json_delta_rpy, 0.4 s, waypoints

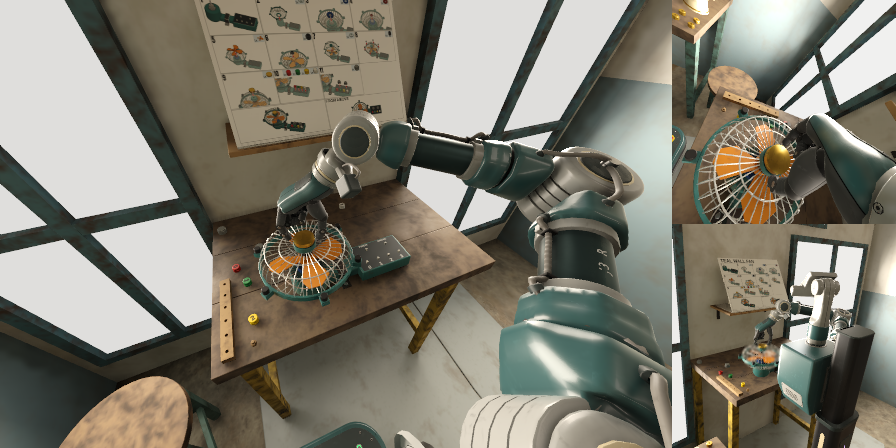R 411 -84 175, 1 0 -100, 33 94 0, 32, tips 15 14 124, 15 79 125, 6 43 70, -10 40 62, -22 39 56. Base. Head -21 43. Camera 70 -33 498, 71 -26 -66, -36 -93 -2

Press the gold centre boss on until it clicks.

{"arm": {"position": {"x": -0.5, "y": 0.1, "z": 4.2}, "rotation": {"roll": 0.1, "pitch": 0.0, "yaw": 0.0}, "thumb": {"thumb_x": 0.1, "thumb_y": -0.5, "thumb_z": 0.0}, "index": {"index_x": 0.0, "index_y": 0.3, "index_z": 0.0}, "middle": {"middle_x": 0.0, "middle_y": 0.1, "middle_z": 3.0}, "ring": {"ring_x": 0.0, "ring_y": -0.1, "ring_z": 3.7}, "little": {"little_x": 0.1, "little_y": -0.1, "little_z": 2.7}}}
